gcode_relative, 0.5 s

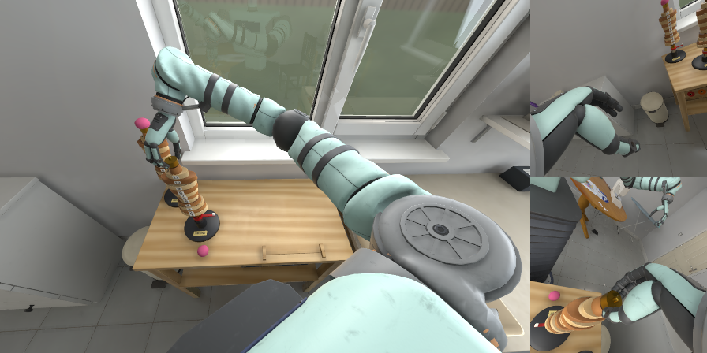R 499 -26 366, -1 0 -100, -44 90 1, 25, tips 13 21 105, 18 58 106, 3 57 106. L 220 501 406, 0 -21 -98, -100 -1 0, 51, tips 12 -7 104, 18 -71 105, 3 -71 105. Base. Head -33 45. Camera 90 -41 683, 55 -38 -74, -54 -84 3

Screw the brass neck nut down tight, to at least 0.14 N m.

T1 G91 G1 X0.1 Y0.2 Z0.1 A0.0 B-0.2 C-2.1 S7.4
T1 M100 (thumb) 0.5 10.4 -2.9
T1 M100 (index) -0.3 -7.0 -1.9
T1 M100 (middle) 0.4 -3.5 -1.8
T2 G91 G1 X0.0 Y0.0 Z0.0 A0.0 B0.0 C0.0 S51.3
